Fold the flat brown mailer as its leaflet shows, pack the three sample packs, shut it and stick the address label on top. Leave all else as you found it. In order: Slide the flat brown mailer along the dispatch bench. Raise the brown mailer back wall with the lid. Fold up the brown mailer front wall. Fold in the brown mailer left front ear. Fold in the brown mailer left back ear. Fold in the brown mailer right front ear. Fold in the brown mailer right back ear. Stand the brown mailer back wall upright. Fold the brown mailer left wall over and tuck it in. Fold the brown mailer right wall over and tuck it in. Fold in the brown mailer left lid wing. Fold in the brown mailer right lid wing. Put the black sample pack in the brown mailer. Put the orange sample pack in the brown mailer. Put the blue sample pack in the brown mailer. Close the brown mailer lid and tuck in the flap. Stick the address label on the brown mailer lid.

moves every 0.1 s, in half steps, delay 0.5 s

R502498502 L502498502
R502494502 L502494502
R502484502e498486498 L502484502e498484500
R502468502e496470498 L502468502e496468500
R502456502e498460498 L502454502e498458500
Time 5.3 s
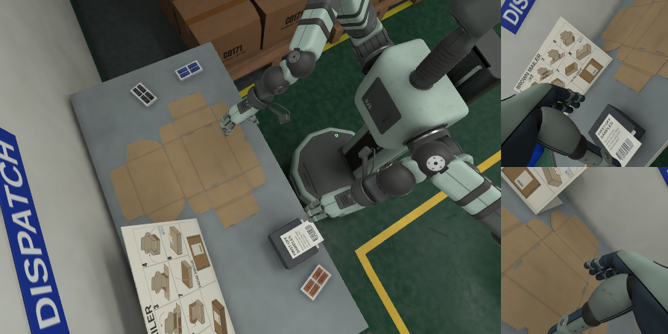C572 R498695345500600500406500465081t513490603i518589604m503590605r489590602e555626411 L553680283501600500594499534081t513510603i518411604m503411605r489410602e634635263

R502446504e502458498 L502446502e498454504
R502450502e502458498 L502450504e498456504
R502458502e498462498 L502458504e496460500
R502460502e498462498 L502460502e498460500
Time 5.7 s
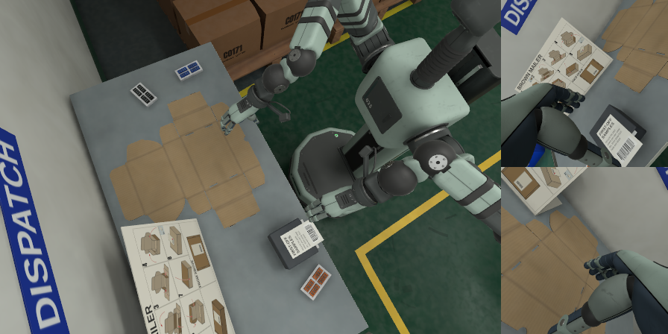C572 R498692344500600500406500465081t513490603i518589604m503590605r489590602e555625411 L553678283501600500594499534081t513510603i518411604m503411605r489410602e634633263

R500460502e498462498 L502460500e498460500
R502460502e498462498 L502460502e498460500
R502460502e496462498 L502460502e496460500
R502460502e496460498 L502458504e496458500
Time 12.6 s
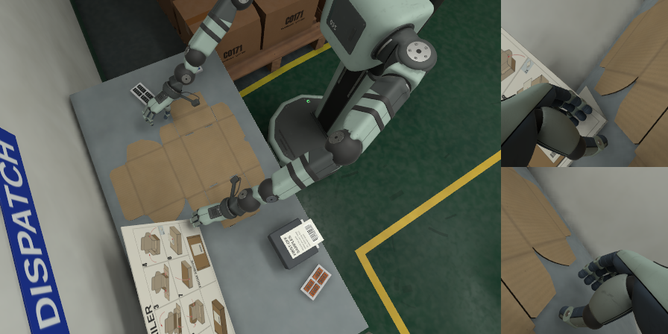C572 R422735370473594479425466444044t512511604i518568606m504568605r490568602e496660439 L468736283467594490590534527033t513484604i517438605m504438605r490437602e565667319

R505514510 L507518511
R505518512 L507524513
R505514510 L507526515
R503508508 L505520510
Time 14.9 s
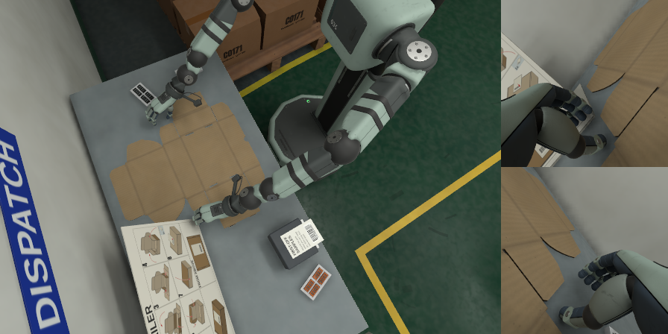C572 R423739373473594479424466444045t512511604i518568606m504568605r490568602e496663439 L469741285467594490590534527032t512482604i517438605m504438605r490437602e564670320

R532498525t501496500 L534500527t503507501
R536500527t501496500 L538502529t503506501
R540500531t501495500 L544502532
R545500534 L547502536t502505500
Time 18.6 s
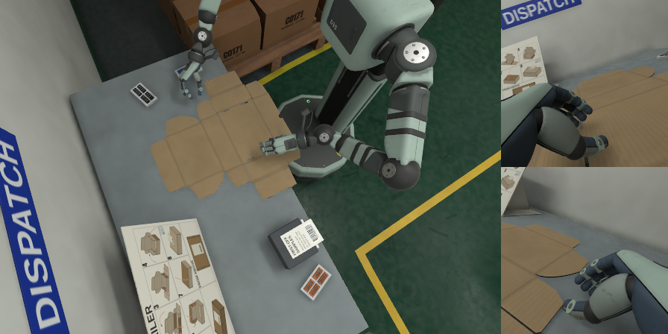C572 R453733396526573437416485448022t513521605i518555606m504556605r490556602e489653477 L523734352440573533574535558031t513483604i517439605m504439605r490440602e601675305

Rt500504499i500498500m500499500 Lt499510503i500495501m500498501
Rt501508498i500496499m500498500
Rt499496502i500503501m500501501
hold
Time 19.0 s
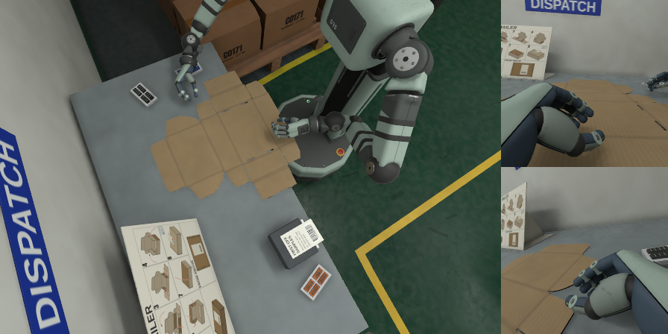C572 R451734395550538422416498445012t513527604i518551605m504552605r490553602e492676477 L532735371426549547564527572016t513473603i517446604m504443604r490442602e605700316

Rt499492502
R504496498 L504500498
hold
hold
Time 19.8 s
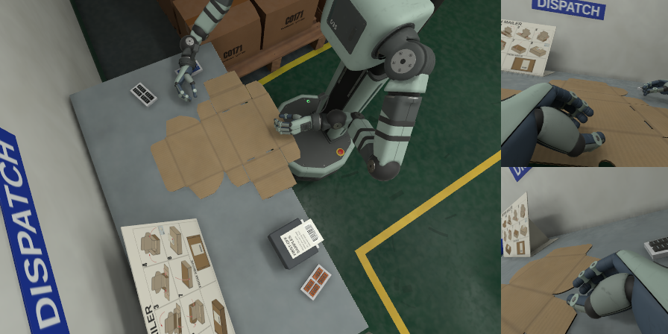C572 R451734395553531421417500445010t512528604i518550605m504551605r490552602e494682476 L534736374424544548562526574024t512479604i518443605m504442605r490442602e608703318

L502536502e517516513
R502498500 L500536500e517514513
R502498496 L496528500e515512511
R508500481500494500500 L498516500r499501500e509506507
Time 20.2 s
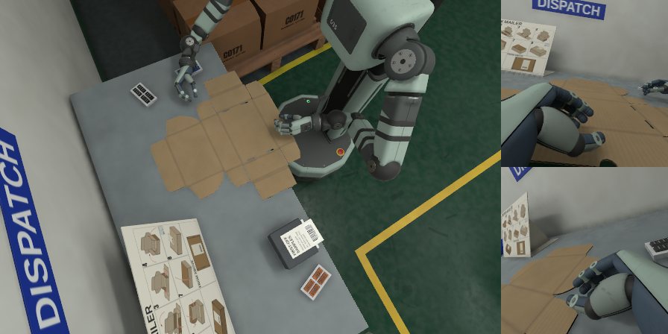C572 R451734395553531421417500445011t512527604i518551605m504551605r490552602e494682476 L534737373424544548562526574024t512479604i518443605m504442605r490442602e609704318

R513502463500486500500
R520504447500480500500
R525504440500478500500 L502500498
R531500438500480500500
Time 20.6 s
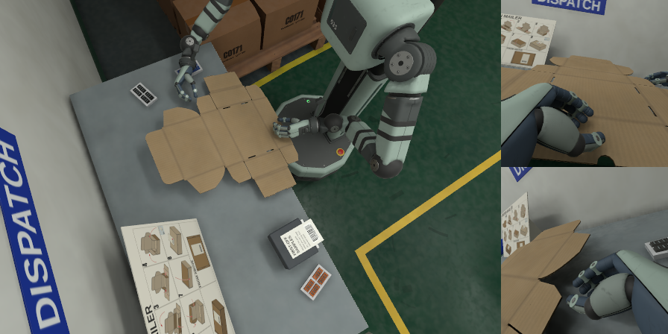C572 R451734395553531421417500445011t512527604i518551605m504551605r490552602e494682476 L533744374424544548562527574024t512479604i518443605m504442605r490441602e612707321

R533498444500484500500
R532496450500488502500
R527498460500490500500 L502498502
R516498477500494500500 L504488502r500499500e510498499
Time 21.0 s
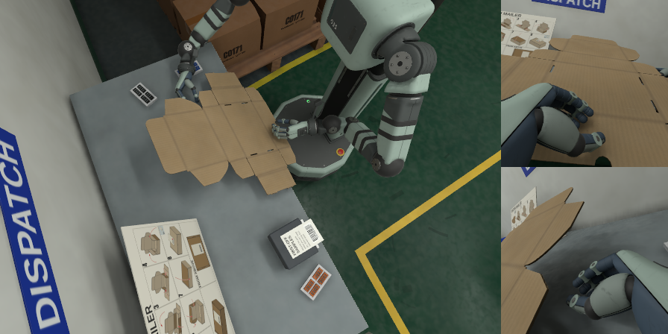C572 R453735388560531426422500437011t512527604i518551605m504551605r490552602e496687468 L533746374424544548562527574024t512479604i518443605m504442605r489442602e614708322

L508474505t500502500i500498500m500498500r500497500e522498498
R504496502 L507462507500498500500r500496500e526498500
L503456508500494500500e524504506
L488464505500488500500t501504500i500496500m500497500r500497500e510520521
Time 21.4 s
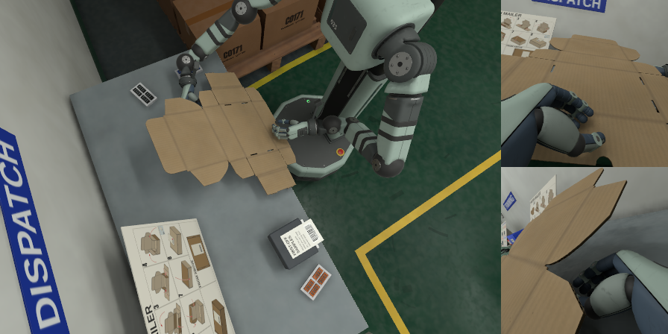C572 R459735376569531434431500428011t512527604i518551606m504551605r490552602e500692455 L533746374424544548562526574024t512479604i518443605m504442605r489443602e614708322

L468478501500482502500t501502500i500498500m500498500r500499500e497536538
L454490498498476502500t500505500i500495500m500496500r500496500e486548553
L448496498498472502500t500502500i500499500m500499500r500499500e478554568
L444498501498470502500t500504500i500496500m500496500r500496500e475558586
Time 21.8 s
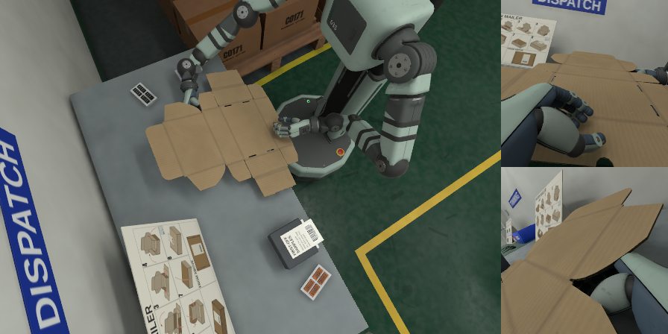C572 R461735373570531436433500426011t512527604i518551606m504551605r490552602e501693453 L534742374424544547562526574027t512480604i518441605m504441605r489440602e618707322

L440498503498466500500t500501500i500499500m500498500r500499500e471560606
L436502503500464500500t500504500i500495500m500495500r500495500e464554621
L435508505500466500500t500507500i500493500m500493500r500493500e460540623
L454516502498476500500t500507500e472522592
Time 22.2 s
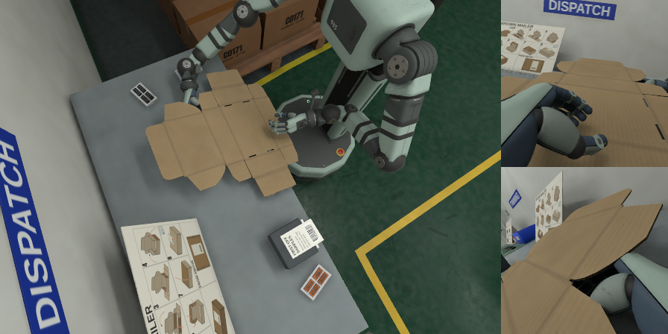C572 R461735373570531436432500426011t512527604i518551606m504551605r490552602e501693453 L528736374418544537552527581033t513483604i518438605m504438605r489437602e618714330

L474524500500488500500r500495500e489510557
L490530499e504504528
L498532500r498497501e509502513
L498528498r497498502
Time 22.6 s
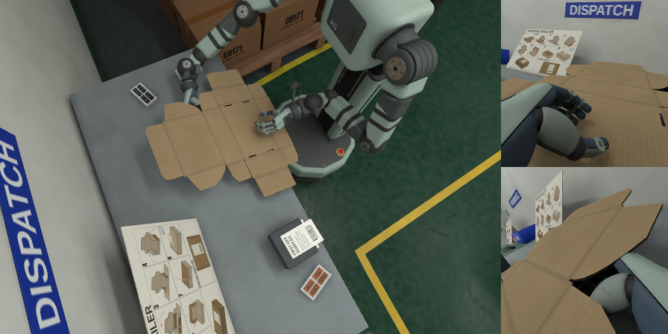C572 R461735373570531436432500426011t512527604i518551606m504551605r490552602e501693453 L514736374411544516530528591039t512486604i518435605m504434605r489434602e612727352

Rt502499501 L496524498502502496500
Rt504499501 Lt496503500r494499502
Lt494504500
R498496496t505499501 Lr493500502
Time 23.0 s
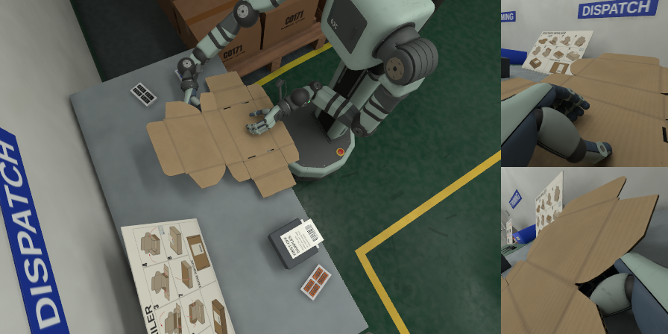C572 R462735373570531436433500426010t511528604i518551606m504551605r490552602e501693453 L507739374410543504519530594052t513493605i518429605m504428605r493428601e609730367

R505484490502494502500 Lt493505499r492500502
R513470487504484502500t506499501 Lt492506499
R527462492506474504500 Lt491506499r491501502
R538460499507470507500t507499500 Lt491506499r491502502
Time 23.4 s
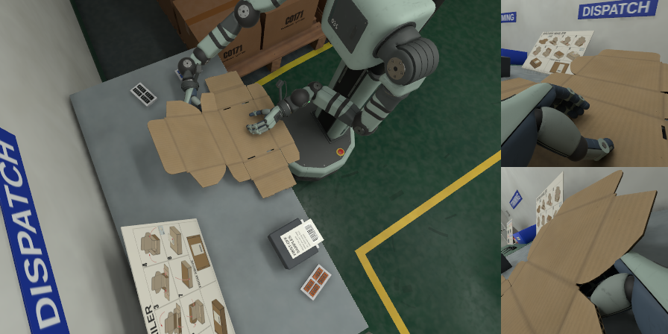C572 R462735373570530436433500426010t510528604i518551606m504551605r490552602e502693452 L507740374410543504518530594050t517491604i518429605m505427605r495426601e610730368

R544468506509472511500 Lt490507499r490503502
R545478514509478513500t507497500 Lt490507500
R548488522509488515500t505495501 Lt488507500r492503500
R546500526509498513500 L500518498t488507499
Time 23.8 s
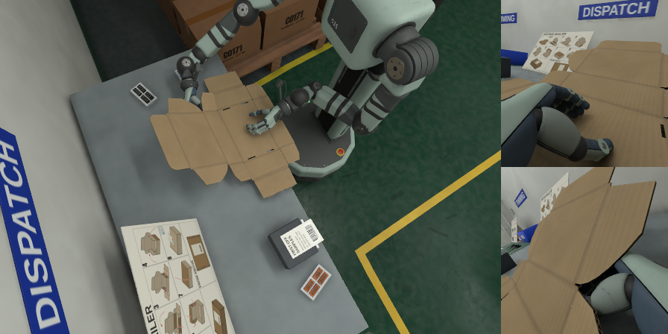C572 R463732373573531440437500423010t510528605i518551606m504551605r490552602e500691452 L507740374410542503518531594050t516491604i518429605m505427605r494425602e610730368

R542508525509502513500t502494501 Lt488508499
R538516521507502513500t500493501 Lt488508499
R535522517507500511500t498491502
R529526514507498509500t496490502 Lt487508498r494502500
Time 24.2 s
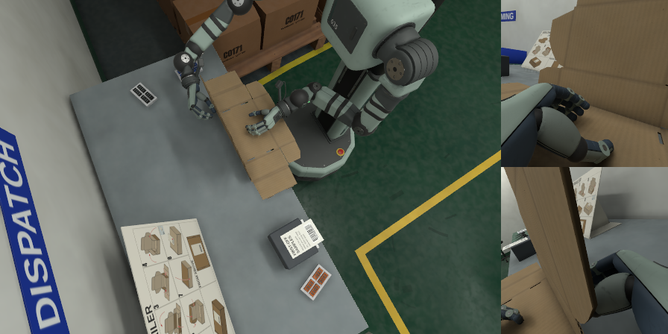C572 R472725374581540457453500412007t514531604i518551606m504551605r490552602e494679455 L507741374410543504519529594051t516492604i518429605m504428605r490427603e610730367

R521524510t495490502 Lt487508498
R514520505504500502500t494492502 Lt486508498r495503500
R508512503502500502500 Lr496503500
R502508500t493493501
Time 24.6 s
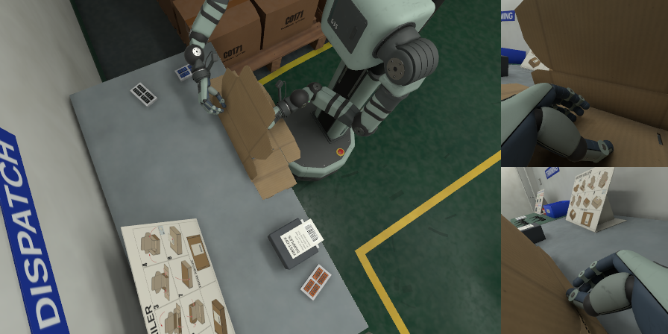C572 R481726379576551459453499412006t518532603i518551606m504551605r490552602e490661459 L506740374409542505519529594051t515492605i518429605m504428605r489427603e610730367

R492502495500500498500t492492501 Lt485508497r496503499
R483496489498500494500t490492501
R469492481495498490500 Lr497504499
R458490478493498487500t491497500 Lr497504500
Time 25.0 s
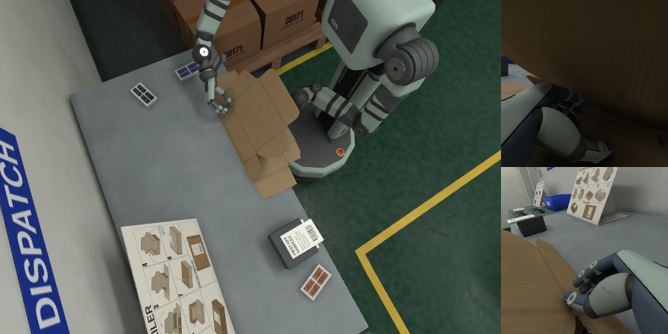C572 R485730381574555461453500412010t517528604i518551606m504551605r490552602e490658458 L506740374409542505519529594052t514493605i518429605m504428605r488427603e610730367

R452496478493500485500t490501499 Lt484507497
R452502478491502485500t489505499 Lr498504500
R455512480493506487500t487508498 Lr498505500
R461512483493510487500t495507498 Lt494501500i500501500m500501500r500502500
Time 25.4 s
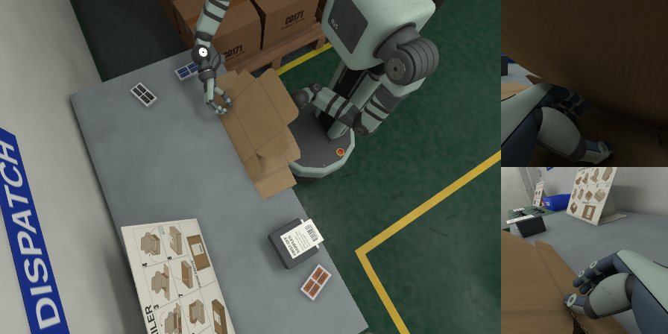C572 R484729380575554461454500411014t515524605i518551606m504551605r490552602e490659458 L506740374409542506519529594052t514493605i518429605m504428605r488426602e610730367

R469510489493514489500t500505499 Lt497494501i500504501m500502500r501501500
R479510492495514492500t503503500 Lt498489500i500507500m500504500
R488506495496510496500t505501500 Lt496491500i500504500m500503500
Rt505500500 Lt495496500i500501500m500501500
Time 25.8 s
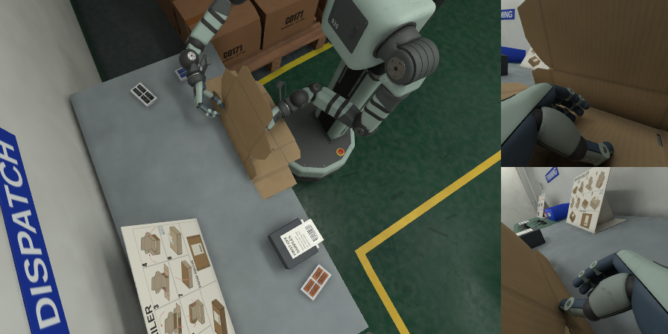C572 R475727376580544459454500411018t511520606i518551606m504551605r490552602e493677456 L506740374409542505519529594053t514494604i518429605m504428605r488426602e610730367

R500502500t505500500 Lt495502500i500497500m500499500r497503501
Lt495504500i500497500
Rt503499501 Lt495505500i500497500m499498500
Lt495506500
